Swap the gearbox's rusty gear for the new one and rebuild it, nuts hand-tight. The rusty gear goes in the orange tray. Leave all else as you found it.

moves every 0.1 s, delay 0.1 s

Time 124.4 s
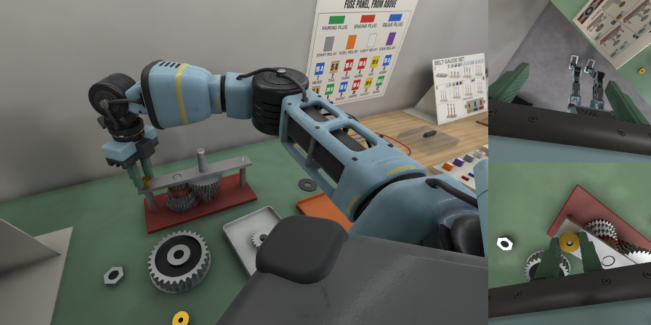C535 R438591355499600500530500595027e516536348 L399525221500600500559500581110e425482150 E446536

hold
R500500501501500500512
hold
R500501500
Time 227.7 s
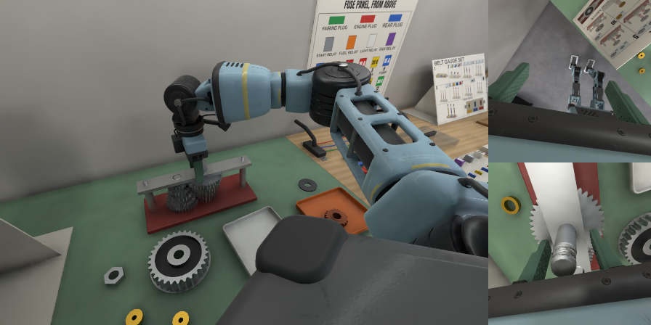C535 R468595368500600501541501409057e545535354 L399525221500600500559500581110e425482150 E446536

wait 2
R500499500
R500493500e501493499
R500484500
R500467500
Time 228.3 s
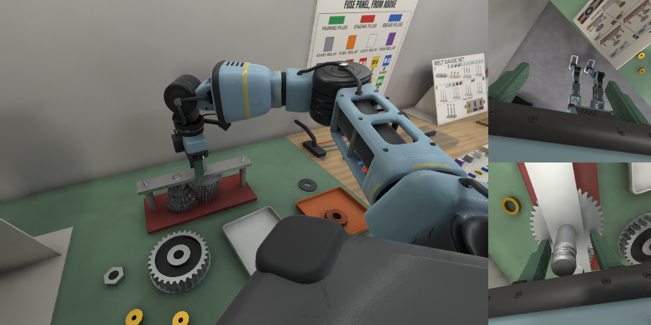C535 R468592369500600501541501409057e545533353 L399525221500600500559500581110e425482150 E446536

R500454498500499500500
R497457491500492500500
R495471482500483500487
R492494468500473499500
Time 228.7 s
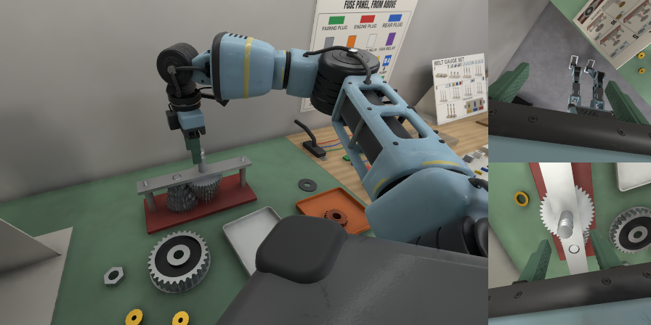C535 R467576366499600501549501413056e544528352 L399525221500600500559500581110e425482150 E446536

R489512456500465499500e493501500
R488522451500461499500e490503500
R488523452500460500500e488504500
R489524453499461500500e485506500
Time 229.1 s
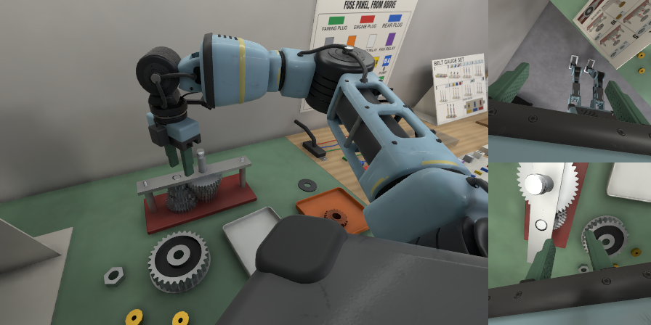C535 R463583344500600502590501457044e540529352 L399525221500600500559500581110e425482150 E446536

R489522453499461500500e481505499
R489523453500461499500
R489523453500461499500
R488523453499461500500
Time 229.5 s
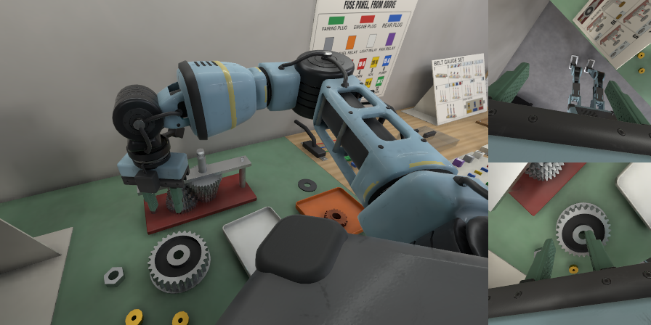C535 R459592326500600502600500508044e530532351 L399525221500600500559500581110e425482150 E446536

R488523453499461500500
R489523453500461500500e466506490
R489523453500460500500
R489523453500460500500
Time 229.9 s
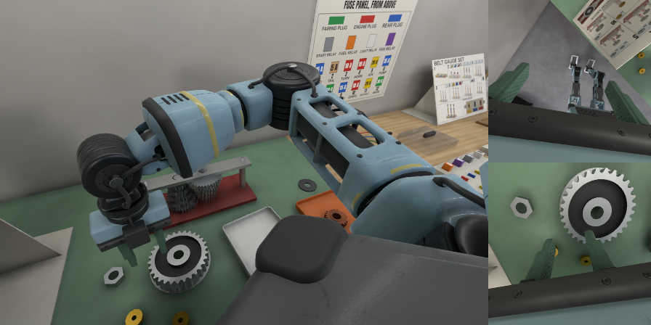C535 R453604303500600501572499569044e515536347 L399525222500600500559500581110e425482150 E446536

R489521457500464500500
R493513473500478500500
hold
hold
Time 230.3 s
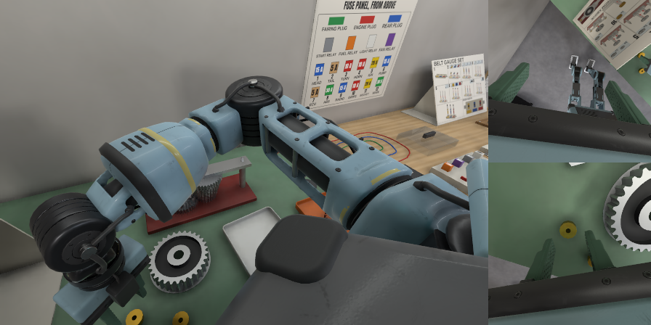C535 R450610291500600502544499590044e506539343 L399525222500600500559500581110e425482150 E446536

hold
R500500500500500500500
hold
R500507500
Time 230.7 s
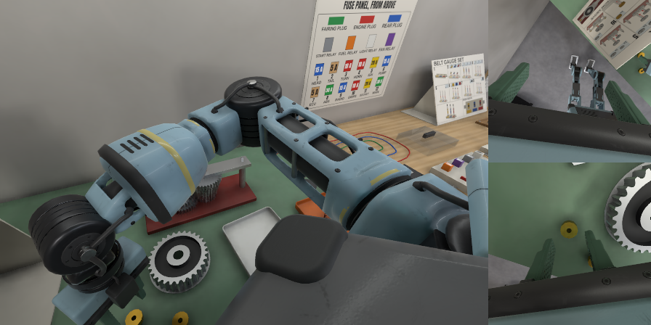C535 R450610291500600501544499590044e506539343 L399525222500600500559500581110e425482150 E446536

R500520500
R500526500e496512499
R500523501e497509499
R500514500
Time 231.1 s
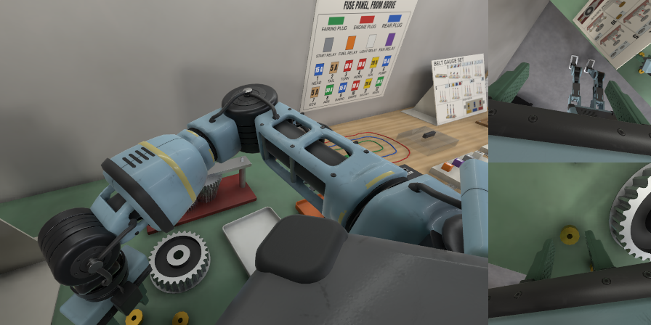C535 R450617290500600501544499590044e504543342 L399525221500600500559500581110e425482150 E446536

R500505500
R500501500
hold
R500500500500500500460
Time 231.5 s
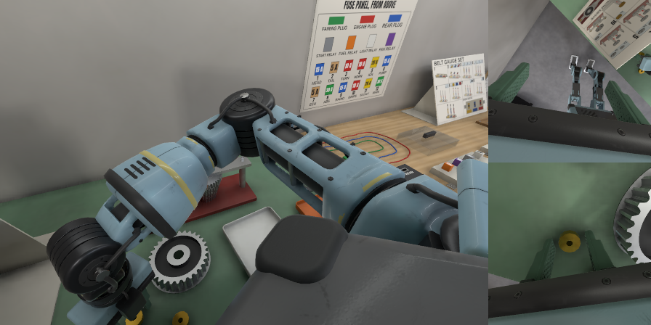C535 R450620291500600501544499590044e504544342 L399525221500600500559500581110e425482150 E446536

R500500500500500500460
R500500500500500500465
hold
hold
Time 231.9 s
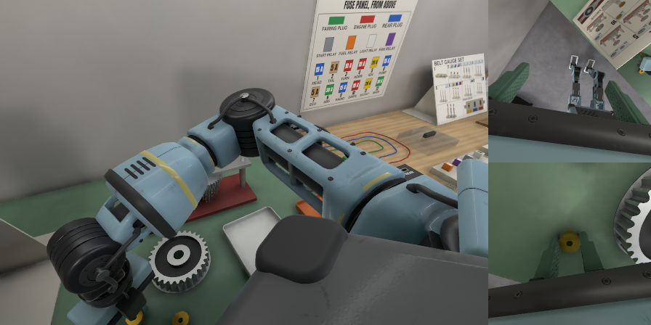C535 R450620291500600501544499590028e504544342 L399525221500600500559500581110e425482150 E446536

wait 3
R500494500
R500487502
R497478512500499500500
R494473525500498500500
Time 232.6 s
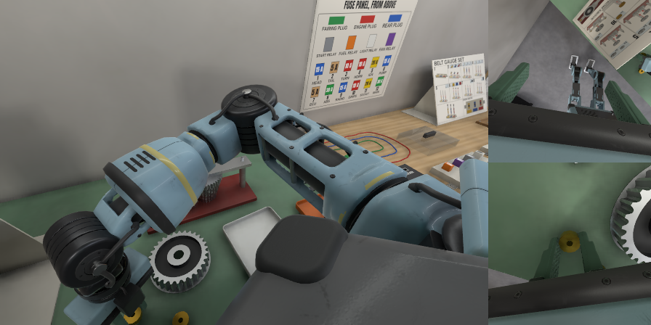C535 R450615293499600502544499590028e506541343 L399525221500600500559500581110e425482150 E446536

R492473535499498500500
R491476542500498499500
R490477544500497499500
R490478543500497500500
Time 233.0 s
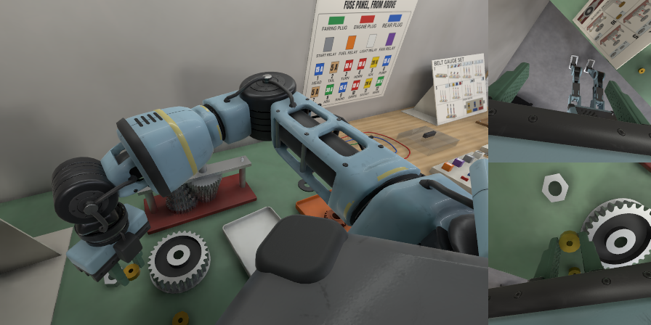C535 R446603310500600500540500592028e513537346 L399525221500600500559500581110e425482149 E446536

R490478544501497500500
R490477544501497500500e506490501
R490478543500497500500e504490500
R491478543500497500500
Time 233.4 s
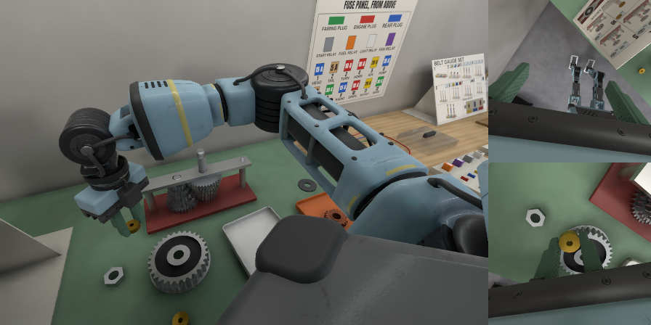C535 R441594329500600500536500593028e516534347 L399525221500600500559500581110e425482150 E446536

R490479543501497500500
R490480544501497500500
R490487546501497500500
R490494545501497500500
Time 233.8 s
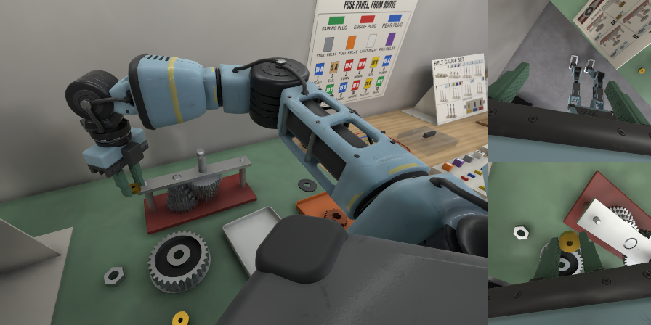C535 R436585351500600501531499595028e514532346 L399525221500600500559500581110e425482150 E446536

R494499528
R497500509
hold
hold
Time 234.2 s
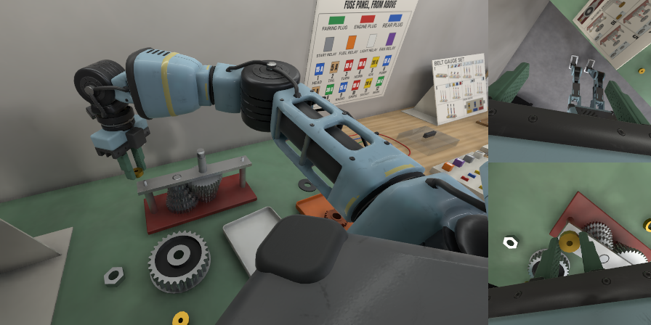C535 R435585356500600501530499595028e512533345 L399525221500600500559500581110e425482150 E446536

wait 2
R501501500
R504501499
R505501498
R505500498
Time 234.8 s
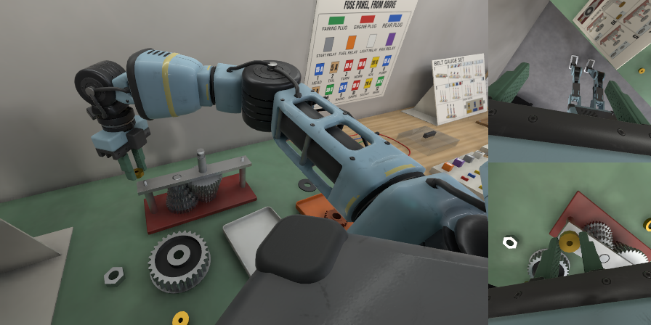C535 R436586355500600501530499595028e513533346 L399525221500600500559500581110e425482150 E446536

R505501498
R505501498
R504502499
R502504500
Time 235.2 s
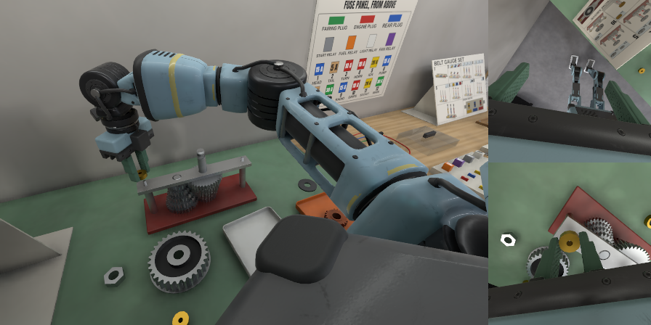C535 R438586355500600501530499595028e515533347 L399525221500600500559500581110e425482150 E446536

R501506500
R500506500
R500505500
R500505500
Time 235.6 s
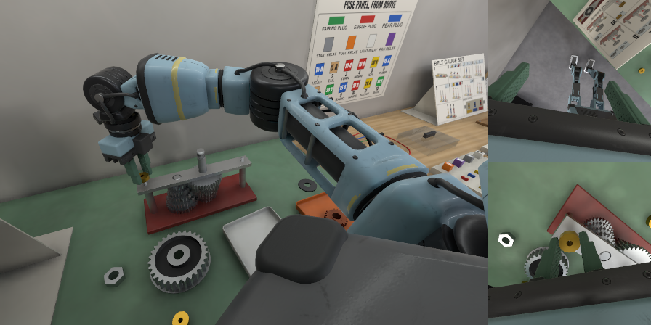C535 R438588355500600501530499595028e516534347 L399525221500600500559500581110e425482150 E446536

R500505500
R500505500
R500503500
hold
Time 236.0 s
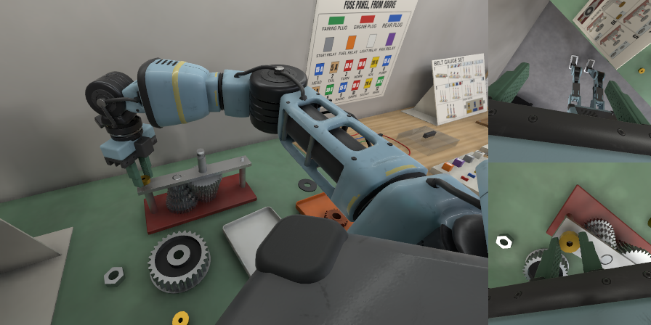C535 R438590355500600501530499595027e516535347 L399525221500600500559500581110e425482150 E446536

hold
R500502499500522501500
R500502499500545501500e501497500
R500501499499553501500
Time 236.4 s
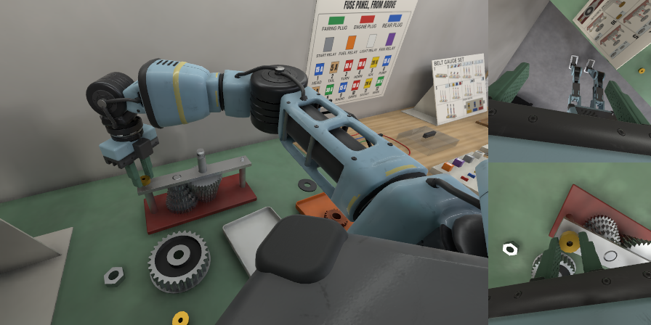C535 R438590355500600501559499581027e516534347 L399525221500600500559500581110e425482150 E446536

R500501499499554501500
R500501499500555501500e500495499
R500501499500555501500
R499501499500554501500
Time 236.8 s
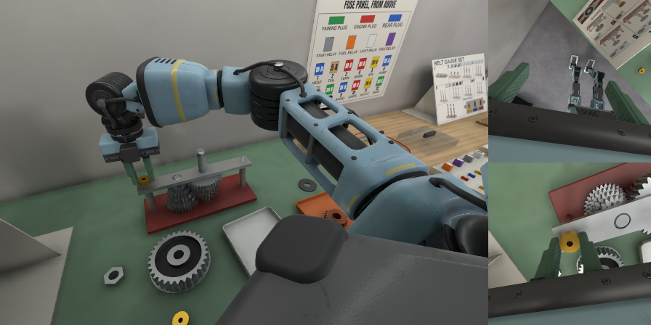C535 R438591355500600501599500512027e515533347 L399525222500600500559500581110e425482150 E446536

R499501499500554502500
R499501499500554502500
R499501499500554502500e501496500
R499501499500554502500
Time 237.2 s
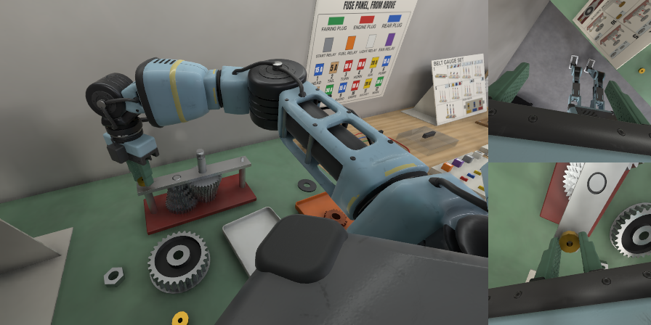C535 R438591355500600501576500436027e515532346 L399525222500600500559500581110e424482150 E446536

R499501499500554502500
R499501499500554501500e501495499
R499501499500554501500
R499501499500554501500
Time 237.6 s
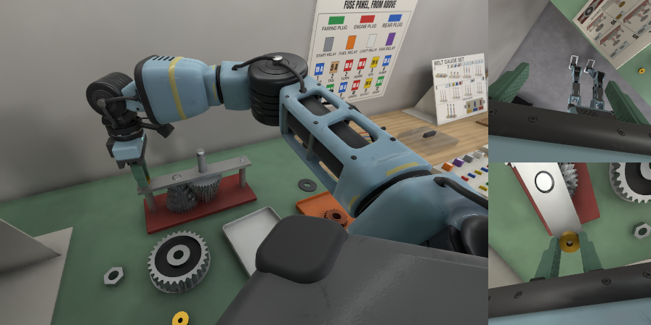C535 R438590355500600501505500400027e515530346 L399525221500600500559500581110e425482150 E446536

R499501500501554501500
R499501500501554501500e500495499
R499501500500553501500
R499501500500554501500
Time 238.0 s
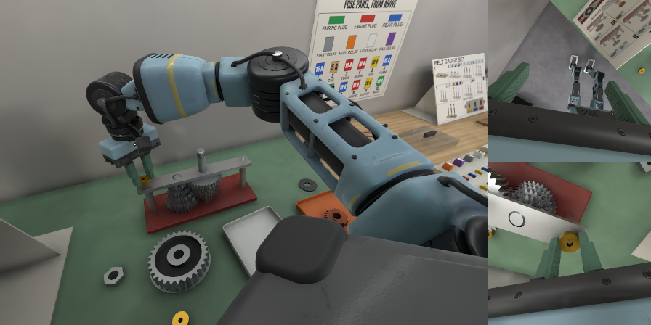C535 R439590355500600500431500428027e515528345 L399524221500600500559500581110e425482150 E446536

R499501500501554501500e500493498
R499501500501554501500
R499501500500554501500
R499500500500554501500
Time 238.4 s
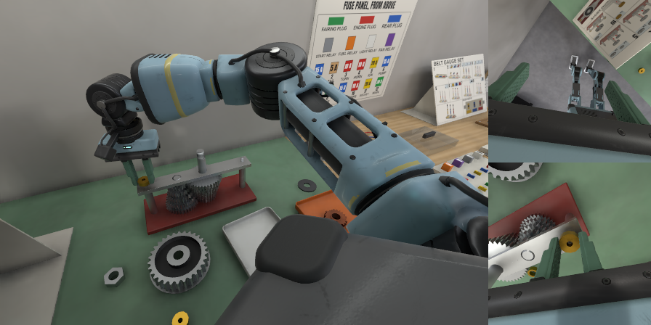C535 R438591355500600501401500512027e514527345 L399526222500600500559500581110e424482150 E446536

R499500500500554501500e500492498 Le500501500
R499500500500554502500
R499500500501554501500
R499500500501554501500
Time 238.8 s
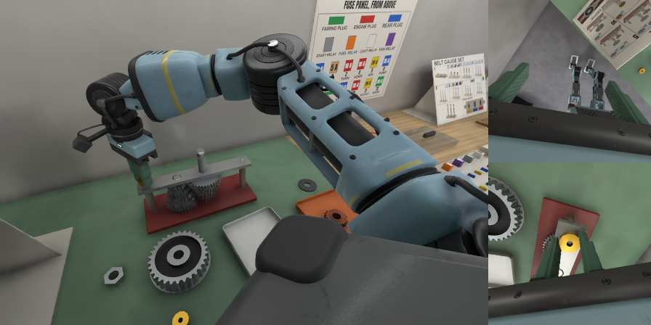C535 R438591355500600501441500581027e514524344 L399525221500600500559500581110e425482150 E446536

R500500500501550501500
R500500500500531501500
hold
hold
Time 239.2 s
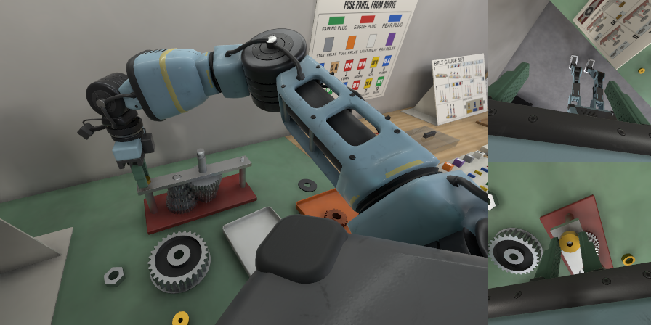C535 R438591355500600500475500597027e514523343 L399525221500600500559500581110e425482150 E446536

hold
R500500500501500500512
hold
R500500500500500501500
R500500500
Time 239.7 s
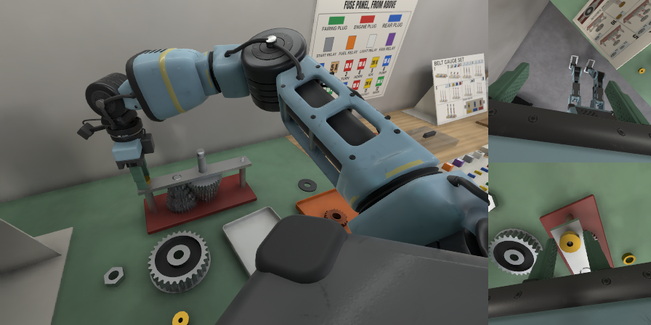C535 R438591355500600501475499597039e514523343 L399525221500600500559500581110e425482150 E446536

R500500500500488500500
R500500500500465499500e499502500
R500501500500450499500
R500500500500446500500
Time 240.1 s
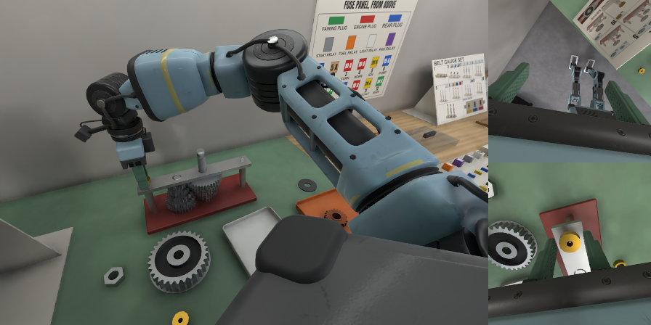C535 R438590355500600501436499577039e514523343 L399525221500600500559500581110e425482150 E446536

R500499500500445500500
R500500500501445499500
R500501500500445499500e500505502
R500501500500446500500
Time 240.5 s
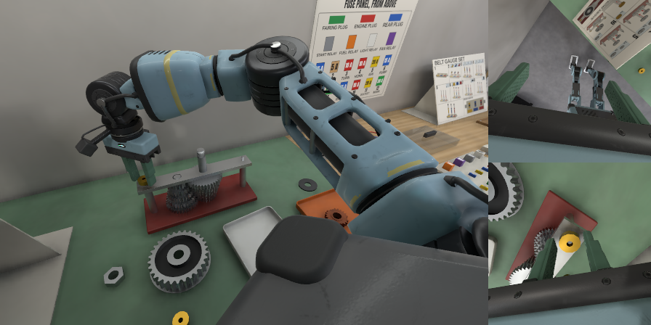C535 R438590355500600501401500514039e515526345 L399525221500600500559500581110e425482149 E446536

R500500500500446500500
R500501500500445499500
R499500500500445499500e500502500
R500500500500446500500
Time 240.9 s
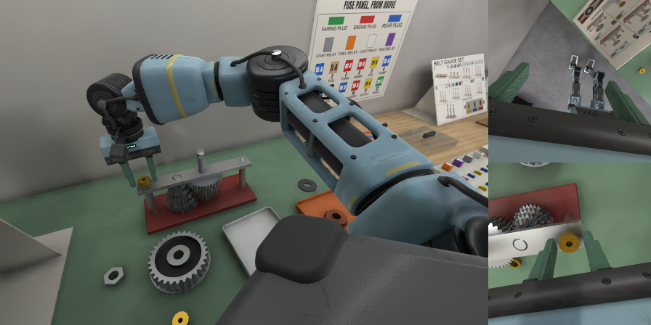C535 R438591355500600501423500436039e515529345 L399525222500600500559500581110e425482150 E446536

R500499500500445500500
R500500500500445499500
R500501500500445499500
R500501500500445500500
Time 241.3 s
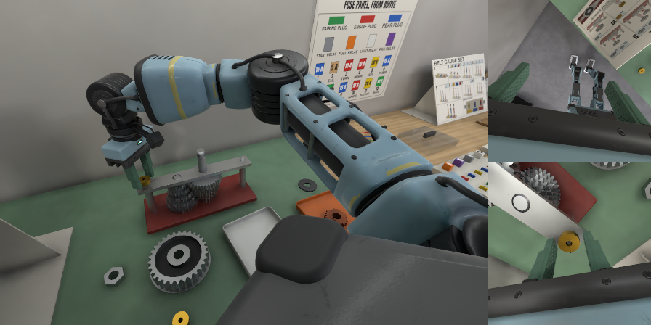C535 R438591355500600501506501400039e515531346 L399525221500600500559500581110e425482150 E446536

R500500500500445500500e502502501
R500500500500446500500
R500499500500446499500
R500500500500445499500
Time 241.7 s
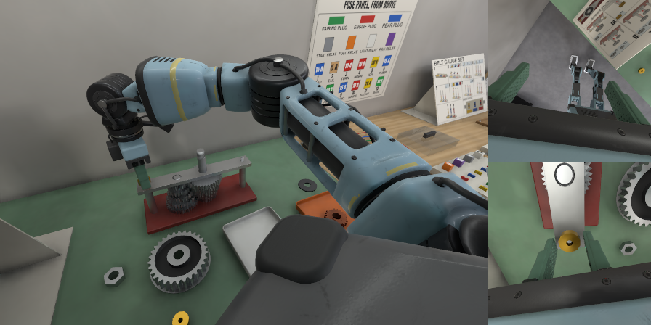C535 R438591355500600501577501437039e515532347 L399525221500600500559500581110e425482150 E446536

R500500500500445500500e500502501
R500500501500446500500
R500500500501446499500
R500500500501445499500
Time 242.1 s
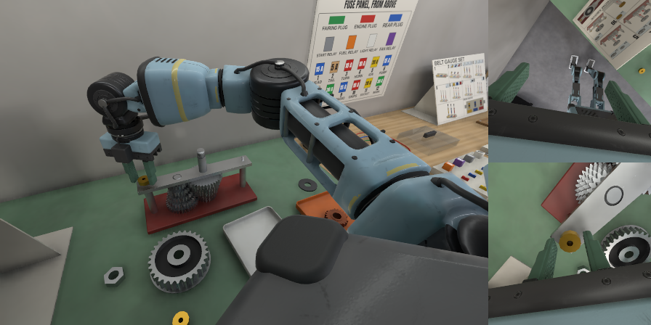C535 R438590355499600501600501504039e516533347 L399525221500600500559500581110e425482149 E446536

R500500500500445499500e500501500
R500501500500445499500
R500500500500458500500
R500501500500480500500
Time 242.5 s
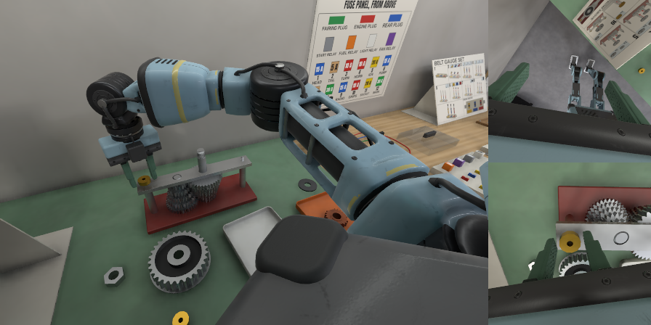C535 R438591355499600501561500579039e516535347 L399525221500600500559500581110e425482150 E446536

hold
hold
R500500500500500500461
hold
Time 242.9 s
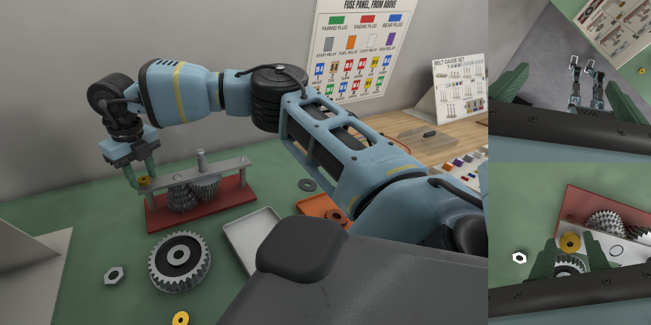C535 R438591355499600501558500582031e516535347 L399525221500600500559500581110e425482150 E446536

hold
hold
R500500499500513500500
R500500499500535500500
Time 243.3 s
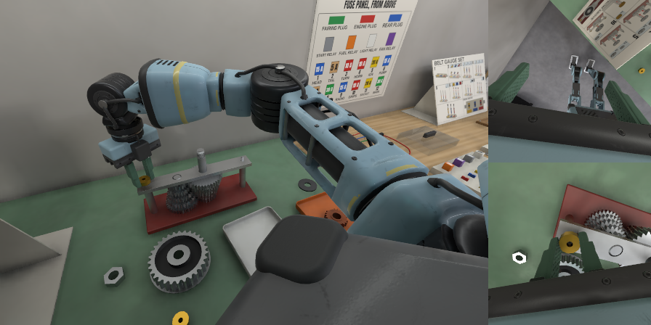C535 R438591355499600501560500580027e516535347 L399525221500600500559500581110e425482150 E446536

R500500499499550500500e499494498
R500500499499554501500
R500500499500554501500
R500500499500555501500
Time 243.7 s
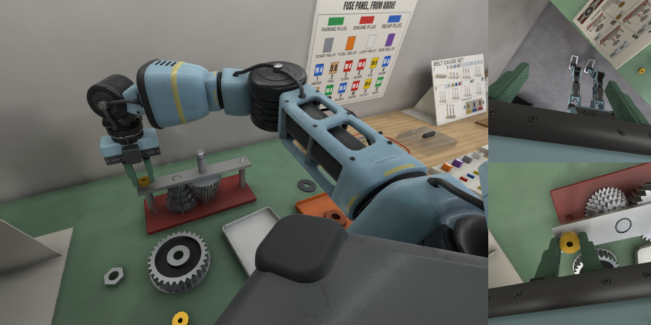C535 R438592355500600501598500520027e515534347 L399526222500600500559500581110e424483150 E446536

R499500499500555501500
R499500499500555502500
R499500499500554502500e501495500
R499500499500555502500
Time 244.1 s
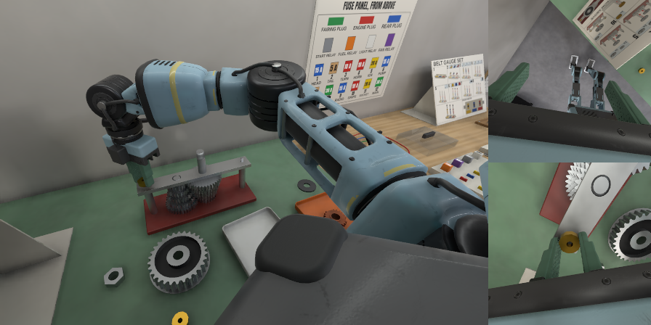C535 R438591355500600501574500433027e515532346 L399525222500600500559500581110e424482149 E446536

R499500499500555502500
R499500499501554501500
R499500499501554501500
R499500499501555502500e502492499
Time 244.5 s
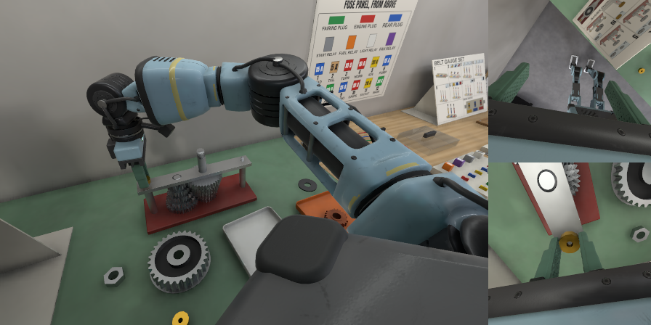C535 R438591355500600500500500400027e515531346 L399525221500600500559500581110e425482149 E446536

R499500500501555501500
R499500500500555501500
R499500500500555501500
R499500500500555501500
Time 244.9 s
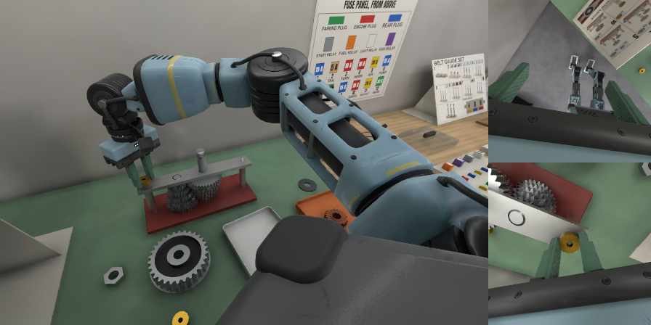C535 R438591355500600500433500426027e515529346 L399525221500600500559500581110e425482150 E446536

R499500500501555501500
R499500500501555501500e499492498
R499500500500554501500
R499500500500554501500
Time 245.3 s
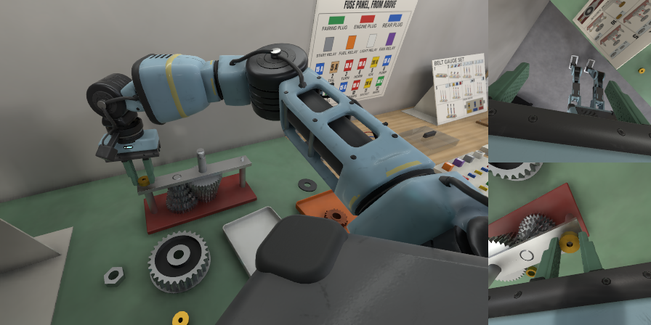C535 R438591355500600501400500510027e514527345 L399525222500600500559500581110e425482150 E446536

R499500500500555501500
R499500500500555501500
R500500500501555502500e500492498
R500500500501555502500
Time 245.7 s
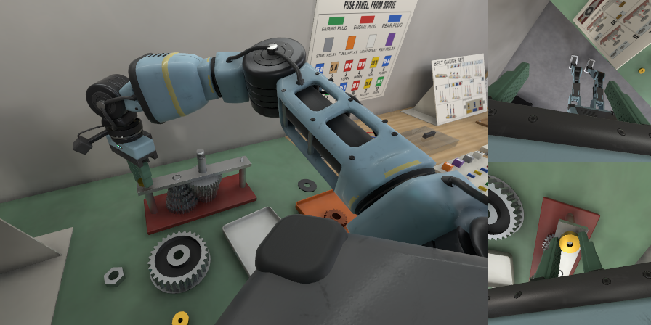C535 R438591355500600500432500573027e514524344 L399525222500600500559500581110e425482150 E446536

R500500500500542501500
R500500500500520500500
hold
hold
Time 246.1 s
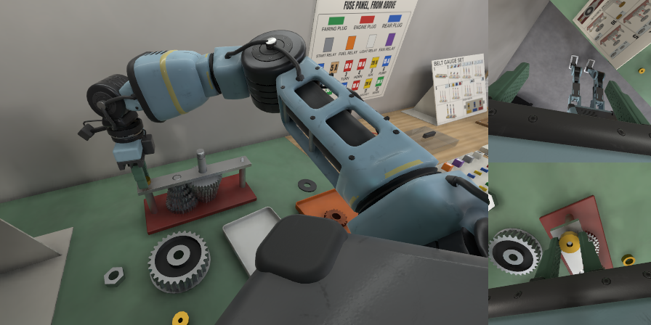C535 R438591355500600501475499597027e514523343 L399525222500600500559500581110e425482150 E446536

R500500500500500500512
hold
hold
R500500500
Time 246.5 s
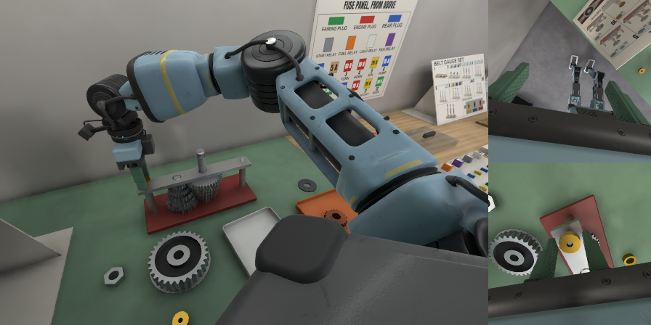C535 R438591355500600501475499597039e514523343 L399525222500600500559500581110e425482150 E446536

R500500500500496500500
R500500500500477500500
R500500500500456500500
R500500500500447500500e503504502
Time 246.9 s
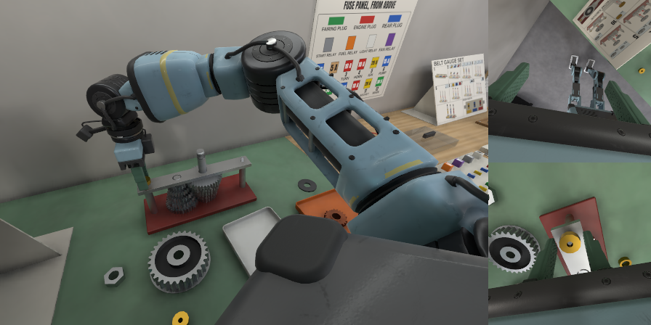C535 R438591355500600501453499588039e514524344 L399525222500600500559500581110e425482150 E446536

R500500500501446500500
R500499500501445500500
R500500500500445499500
R500501500500445499500
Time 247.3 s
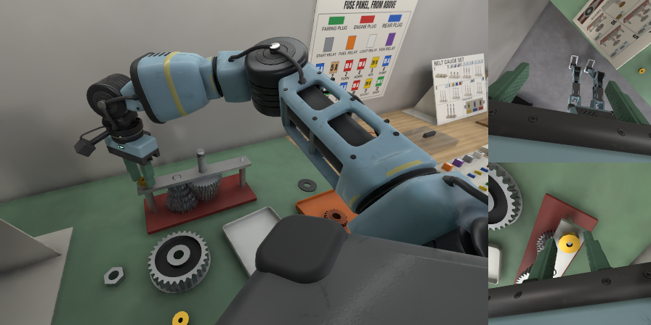C535 R438591355499600501403499524039e515527345 L399525222500600500559500581110e425482150 E446536

R500501500500445499500e500503501
R500500500500446499500
R500499500500445500500
R500500500500445500500
